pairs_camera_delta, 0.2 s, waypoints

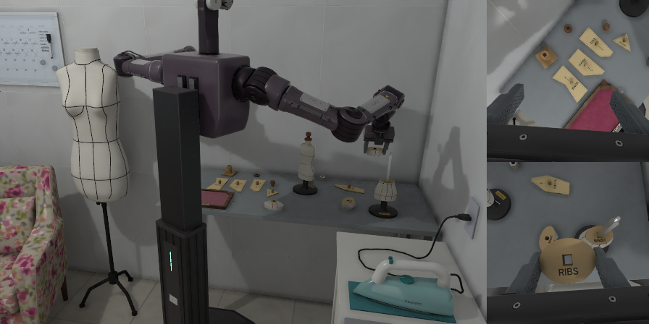R 540 -47 1653, 8 66 74, 98 7 -17, 64. L -146 -256 1960, 34 81 47, 40 32 -86, 110. Base. Camera 816, 0 -94 -34

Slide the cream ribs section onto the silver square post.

R: position x=+30 y=-10 z=-4 rotation rx=+0.0 ry=+0.1 rz=+0.0 grip=-4 | L: position x=+0 y=+0 z=+0 rotation rx=-0.1 ry=+0.0 rz=-0.1 | base forward=+0 left=+0 turn_left=+0.0
